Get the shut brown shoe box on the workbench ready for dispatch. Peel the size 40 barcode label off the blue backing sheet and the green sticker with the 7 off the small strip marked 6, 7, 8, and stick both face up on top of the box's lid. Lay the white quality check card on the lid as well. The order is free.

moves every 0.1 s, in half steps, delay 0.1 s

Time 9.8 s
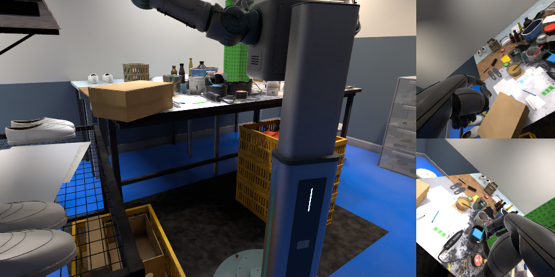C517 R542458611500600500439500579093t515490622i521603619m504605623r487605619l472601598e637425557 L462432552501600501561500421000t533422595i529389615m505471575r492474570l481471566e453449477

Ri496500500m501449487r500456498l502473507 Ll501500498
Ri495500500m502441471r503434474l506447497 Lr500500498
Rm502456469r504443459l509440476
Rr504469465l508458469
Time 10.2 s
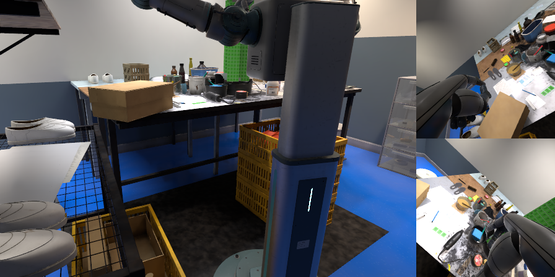C517 R542458611500600500439500579069t515490622i516603619m505544600r490541601l476552599e637425557 L463432552501600501561500421000t533422595i529389615m505471574r492474568l481472565e453449477

Rm501493491r502491478l505482476
Rm500496493r500498493l502495487
R500502500t500503500i500498501r500499495l502498493 L500502500
R498520499498500499500t500508501i500493502m500498495r500499497 L503516510500504500500
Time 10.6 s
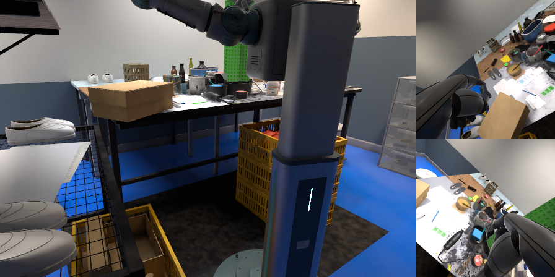C517 R542458611500600500439500579064t515490622i515603619m506537589r491532580l481533573e637425557 L463433552501600501561500421000t533422595i529389615m505471574r492474568l481472564e453449477

R497542498497500498500t500504500i500497501m500500498 L507536522502510501500
R494570501493502495500t500504500i500496501 L512562535502516501500
R493592500492502494500t500507499i500494501 L517582549502520501500
R491602499490502493500t500510500i500491502 L518590554503522500500
